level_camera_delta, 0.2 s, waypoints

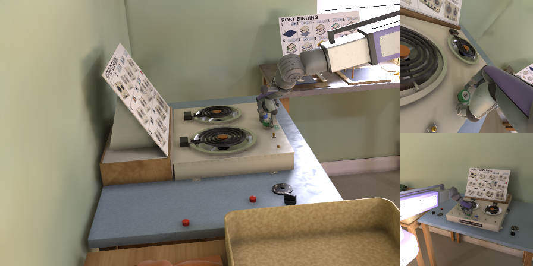R 177 577 1415, 1 100 0, -46 1 89, 17, tips 15 22 122, 15 74 123, 7 33 77, -8 29 68, -18 31 60. Base. Camera 662, -3 39 92, 100 8 0

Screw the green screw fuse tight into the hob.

R501500500500441501501t500500500i500501500m500501505r499501506l500500505 B500500500
